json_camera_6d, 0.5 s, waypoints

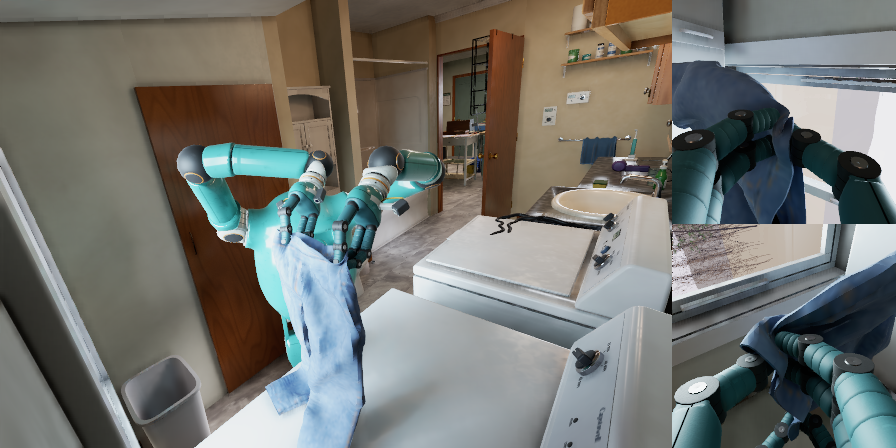R -91 32 606, -21 75 -63, 45 64 62, 0, tips 0 -10 146, 12 1 147, -12 3 148. L 9 56 518, -40 77 -49, -46 -64 -62, 0, tips 0 3 145, 12 -11 146, -12 -9 145. Base. Camera 598, -11 -94 -34
{"right": {"position": [-0.091, 0.032, 0.606], "rotation": [-0.870, 0.152, 0.470, 0.448, 0.643, 0.621], "gripper": 0.000, "thumb": [0.000, -0.010, 0.146], "index": [0.012, 0.001, 0.147], "middle": [-0.012, 0.003, 0.148]}, "left": {"position": [0.009, 0.056, 0.518], "rotation": [0.791, 0.019, -0.612, -0.462, -0.636, -0.618], "gripper": 0.000, "thumb": [0.000, 0.003, 0.145], "index": [0.012, -0.011, 0.146], "middle": [-0.012, -0.009, 0.145]}, "base": [0.000, 0.000, 0.000]}

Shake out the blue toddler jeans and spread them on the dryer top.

{"right": {"position": [-0.079, 0.044, 0.622], "rotation": [-0.864, 0.147, 0.482, 0.458, 0.628, 0.629], "gripper": 0.000, "thumb": [0.000, 0.017, 0.130], "index": [0.012, -0.020, 0.135], "middle": [-0.012, -0.020, 0.135]}, "left": {"position": [0.021, 0.068, 0.534], "rotation": [0.782, 0.025, -0.623, -0.476, -0.621, -0.623], "gripper": 0.000, "thumb": [0.000, -0.022, 0.129], "index": [0.012, 0.008, 0.137], "middle": [-0.012, 0.008, 0.137]}, "base": [0.000, 0.000, 0.000]}
